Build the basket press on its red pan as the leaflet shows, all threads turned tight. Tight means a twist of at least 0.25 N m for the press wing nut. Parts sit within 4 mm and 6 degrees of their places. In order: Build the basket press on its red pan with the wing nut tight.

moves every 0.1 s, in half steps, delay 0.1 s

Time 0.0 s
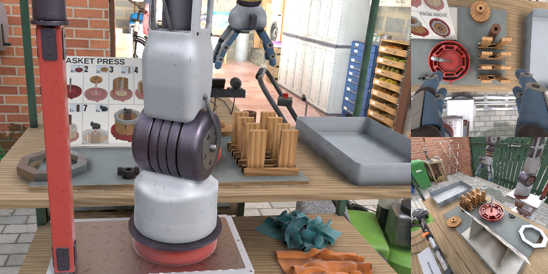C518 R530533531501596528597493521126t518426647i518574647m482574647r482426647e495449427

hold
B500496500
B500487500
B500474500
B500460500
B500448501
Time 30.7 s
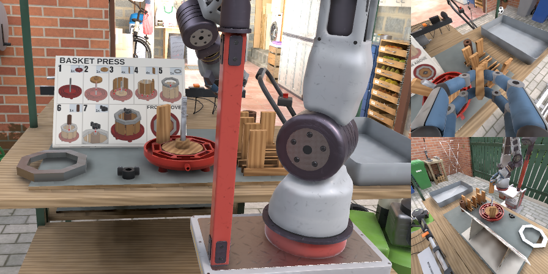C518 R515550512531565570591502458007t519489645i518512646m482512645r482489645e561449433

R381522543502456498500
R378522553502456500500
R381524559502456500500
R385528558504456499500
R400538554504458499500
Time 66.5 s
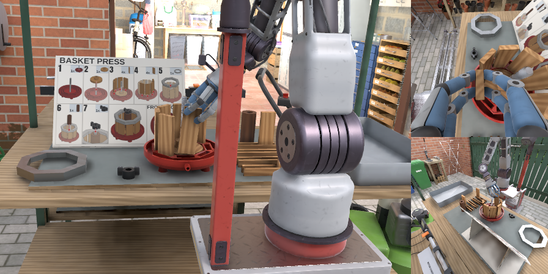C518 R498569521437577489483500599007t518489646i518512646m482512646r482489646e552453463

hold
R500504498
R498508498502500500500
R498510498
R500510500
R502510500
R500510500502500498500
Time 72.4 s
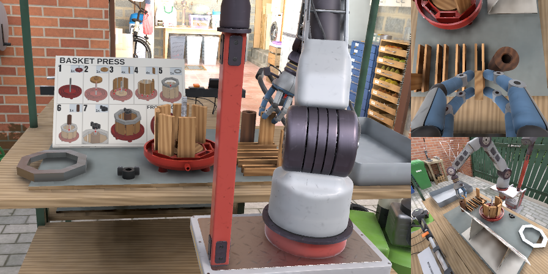C518 R557583575459591492481500598012t518485646i518513647m482513647r482484647e570473501

R500498500t500499500i500499500m500499500r500501500
R500492500t500511495i500482491m500482491r500518492
R500482498t500524487i500466478m500466478r500535479
R497466496500504498500t500533480i500457467m500456466r500545468
R493452493499508494500
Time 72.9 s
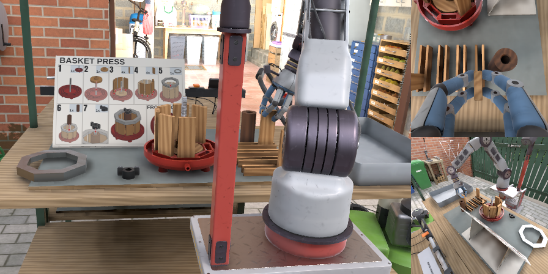C518 R557578575459591493483500599007t518487645i518510645m482510645r482487645e569472499

R481440482498520484500t500531481i500458469m500458468r500543469
R468436472497534476500
R452440458500552468500
R444448447503562465500
R437452440512568468500
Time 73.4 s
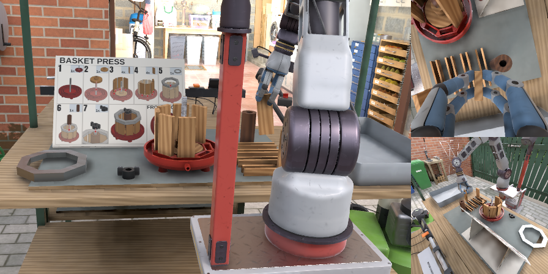C518 R549565567479598503516501599007t518487645i518510645m482510645r482487645e559459481

R437458440517570473500
R437466438522568483500
R437476438525562494500
R439482438527558502500
R439492440526554511500
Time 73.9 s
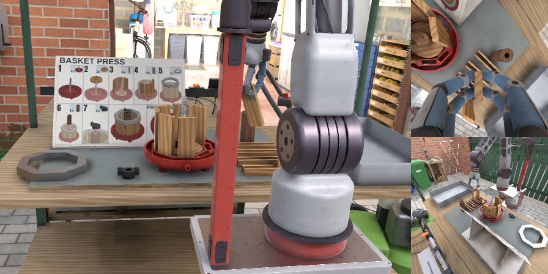C518 R534557552499596527565480574007t518487645i518510645m482510645r482487645e553451454

R440500444525552517500
R440508446523548523500
R441514454520546526500
R444524463516542530500
R446532471515540532500
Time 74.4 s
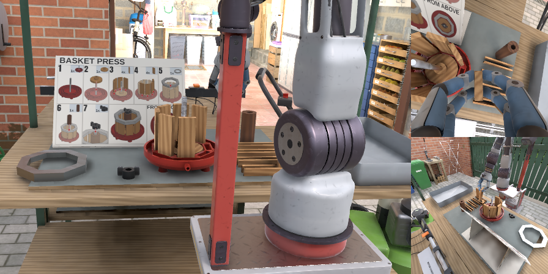C518 R519559541497589545591483538007t518487645i518510645m482510645r482487645e555449441

R453538478510536531500
R460544489506528525500
R473540498502518518500
R486526500
R496512501
